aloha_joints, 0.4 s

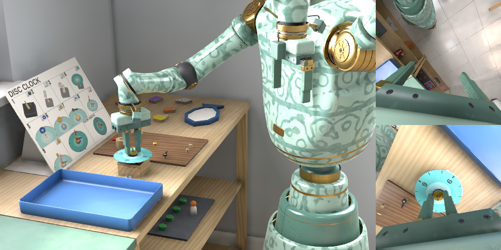R joints 53 27 -43 85 94 -130 165, 538 -216 78, 0 0 -100, 99 13 0, 24. L joints 17 141 2 126 163 -85 49, 335 339 394, 0 0 -100, 0 100 0, 110. Torso joints 292. Base. Camera 1063 1480 825, -36 -86 -36, -92 40 -3
[0.302, 2.453, 0.037, 2.203, 2.849, -1.478, 0.863, 1.00, 0.930, 0.465, -0.746, 1.478, 1.637, -2.267, 2.877, 0.22, 0.292, 0.000, 0.000, 0.000]

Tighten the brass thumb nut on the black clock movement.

[0.302, 2.453, 0.037, 2.203, 2.849, -1.478, 0.863, 1.00, 0.927, 0.465, -0.743, 1.481, 1.630, -2.260, 2.872, 0.31, 0.292, 0.000, 0.000, 0.000]
